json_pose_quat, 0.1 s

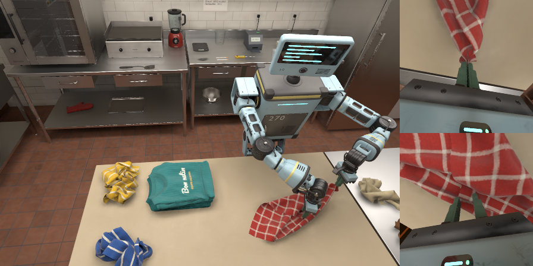R 565 -5 871, 1 0 -100, -92 39 -1, 28. L 452 218 938, 1 0 -100, -100 1 -1, 2. Base. Camera 1165 -648 2004, -74 10 -67, 11 99 3
{"right": {"position": [0.565, -0.005, 0.871], "rotation": [0.003, -0.553, 0.833, -0.005], "gripper": 0.028}, "left": {"position": [0.452, 0.218, 0.938], "rotation": [0.002, -0.705, 0.710, -0.003], "gripper": 0.002}, "base": [0.000, 0.000, 0.000]}

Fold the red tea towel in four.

{"right": {"position": [0.567, -0.005, 0.871], "rotation": [0.004, -0.620, 0.785, -0.004]}, "left": {"position": [0.452, 0.219, 0.938], "gripper": 0.000}}
